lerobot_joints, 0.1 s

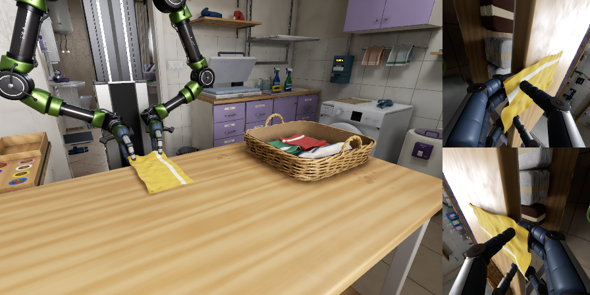R joints -87 -31 96 -91 -80 -60, 296 -57 894, 72 14 -68, -69 0 -72, 3, tips 0 -10 146, 12 10 147, -12 10 147. L joints -87 -30 96 -91 -80 -61, 297 51 894, 71 -14 -69, 69 -1 72, 6, tips 0 14 145, 12 -10 147, -12 -7 146. Torso joints 773. Base. Camera 1187 -195 1263, -79 49 -36, 53 85 0
{"right_j1.pos": -87.0, "right_j2.pos": -31.1, "right_j3.pos": 96.2, "right_j4.pos": -90.9, "right_j5.pos": -80.2, "right_j6.pos": -59.8, "right_grip.pos": 2, "right_thumb_x.pos": 0.0, "right_thumb_y.pos": -10.1, "right_thumb_z.pos": 145.5, "right_index_x.pos": 11.5, "right_index_y.pos": 9.6, "right_index_z.pos": 146.7, "right_middle_x.pos": -11.5, "right_middle_y.pos": 9.7, "right_middle_z.pos": 146.8, "left_j1.pos": -86.9, "left_j2.pos": -30.4, "left_j3.pos": 96.0, "left_j4.pos": -90.7, "left_j5.pos": -80.0, "left_j6.pos": -60.6, "left_grip.pos": 5, "left_thumb_x.pos": 0.0, "left_thumb_y.pos": 14.3, "left_thumb_z.pos": 145.2, "left_index_x.pos": 11.5, "left_index_y.pos": -10.1, "left_index_z.pos": 146.7, "left_middle_x.pos": -11.5, "left_middle_y.pos": -6.9, "left_middle_z.pos": 146.5, "t1.pos": 772.7, "forward.pos": 0.0, "left.pos": 0.0, "turn_left.pos": 0.0}

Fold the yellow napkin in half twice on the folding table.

{"right_j1.pos": -87.4, "right_j2.pos": -31.2, "right_j3.pos": 96.4, "right_j4.pos": -89.6, "right_j5.pos": -80.0, "right_j6.pos": -59.8, "right_grip.pos": 0, "right_thumb_x.pos": 0.0, "right_thumb_y.pos": -5.1, "right_thumb_z.pos": 145.5, "right_index_x.pos": 11.5, "right_index_y.pos": 4.6, "right_index_z.pos": 146.7, "right_middle_x.pos": -11.5, "right_middle_y.pos": 3.7, "right_middle_z.pos": 146.8, "left_j1.pos": -87.5, "left_j2.pos": -30.6, "left_j3.pos": 96.2, "left_j4.pos": -89.6, "left_j5.pos": -80.2, "left_j6.pos": -60.5, "left_grip.pos": 0, "left_thumb_x.pos": 0.0, "left_thumb_y.pos": 10.3, "left_thumb_z.pos": 145.2, "left_index_x.pos": 11.5, "left_index_y.pos": -5.1, "left_index_z.pos": 146.7, "left_middle_x.pos": -11.5, "left_middle_y.pos": -2.6, "left_middle_z.pos": 146.9, "t1.pos": 772.7, "forward.pos": -0.2, "left.pos": 0.0, "turn_left.pos": 0.0}
